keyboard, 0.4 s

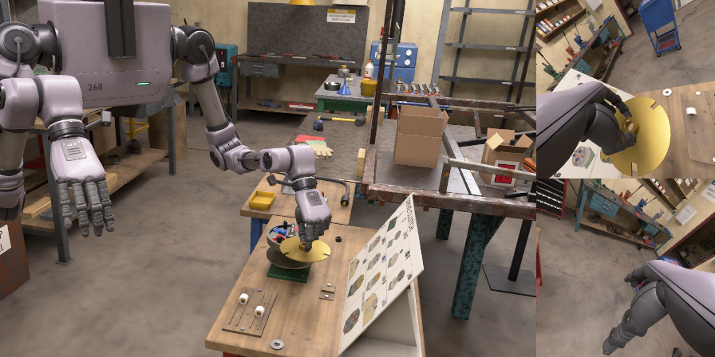R -299 378 771, 0 100 0, 58 0 -82, 96, tips 15 -12 123, 26 105 124, 5 106 125, -16 106 122, -40 102 103. L 123 592 1080, 1 100 0, -37 1 93, 14, tips 14 -27 124, 22 -66 125, 5 -45 63, -12 -43 55, -28 -40 51. Base. Camera 778, 1 36 93, 100 -4 0

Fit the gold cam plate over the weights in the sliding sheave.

L> a12 r7 w100 q10 x14
